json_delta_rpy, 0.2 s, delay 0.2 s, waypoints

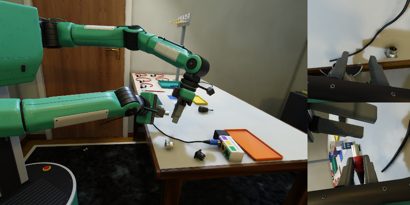R 670 289 71, 20 88 -43, 16 -46 -87, 18. L 737 278 72, -20 -22 -96, 42 -90 12, 40. Camera 914 -289 347, -41 84 -35, 88 46 8

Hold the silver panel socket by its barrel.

{"right": {"position": {"x": -0.7, "y": 0.3, "z": 0.8}, "rotation": {"roll": -0.1, "pitch": -1.0, "yaw": -0.1}, "grip": 0.00}, "left": {"position": {"x": 27.2, "y": -68.6, "z": -10.3}, "rotation": {"roll": 5.8, "pitch": 0.9, "yaw": 6.5}}}
